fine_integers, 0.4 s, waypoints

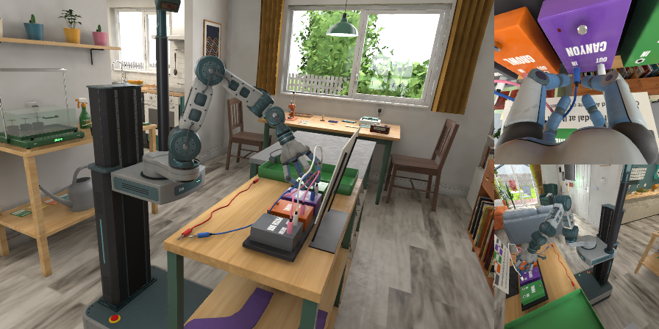R 645 97 129, 60 -11 -79, 68 59 44, 37, tips 0 -29 157, 25 0 158, 0 27 156, -30 0 155. Base. Camera 899 -948 517, -41 86 -31, 89 45 6
64454,9691,12872,11642,22130,2623,3729,0,-2907,15697,2479,0,15752,0,2722,15649,-2956,0,15514,0,0,0

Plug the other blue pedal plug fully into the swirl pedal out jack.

58400,7514,16379,11051,23736,1658,3275,0,-2672,15725,2593,0,15690,0,2585,15703,-2613,0,15693,-32,0,-9
